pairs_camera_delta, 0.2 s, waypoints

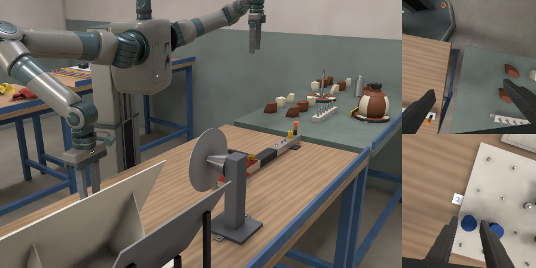R -332 191 1235, 0 94 34, -47 30 -83, 41. L 259 -409 1977, 1 94 34, 31 -32 89, 128. Base. Camera 648, -1 -94 -33

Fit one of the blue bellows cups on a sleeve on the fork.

R: position x=-1 y=+18 z=+7 rotation rx=-0.1 ry=+0.0 rz=+0.0 | L: position x=+0 y=+0 z=+0 | base forward=+0 left=+0 turn_left=+0.0
